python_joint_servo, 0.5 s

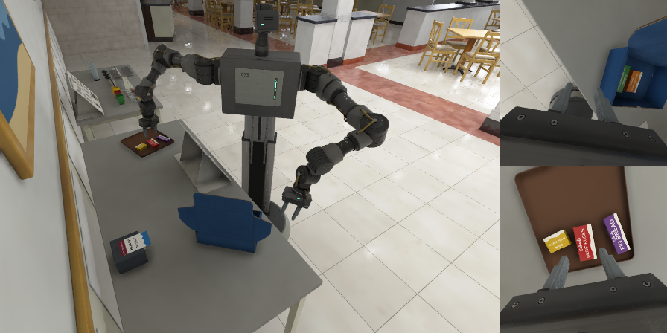R joints 88 132 -134 99 -45 -17 -1, -65 -691 882, -12 -16 -98, -82 57 0, 56. L joints 79 36 -105 100 -51 -15 -33, 534 181 922, 19 -26 -95, -7 -96 26, 41. Torso joints 859. Base. Camera 1301 96 1764, -78 -8 -62, -12 99 3
right.servo_j([1.537, 2.307, -2.340, 1.733, -0.781, -0.291, -0.011])
right.gripper.move(0.056)
left.servo_j([1.380, 0.621, -1.837, 1.746, -0.884, -0.257, -0.584])
left.gripper.move(0.041)
torso.move(0.859)
base.move(0.000, 0.000, 0.000)

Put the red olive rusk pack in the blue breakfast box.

right.servo_j([1.568, 2.308, -2.380, 1.712, -0.766, -0.310, -0.003])
left.servo_j([1.378, 0.621, -1.838, 1.746, -0.883, -0.259, -0.585])
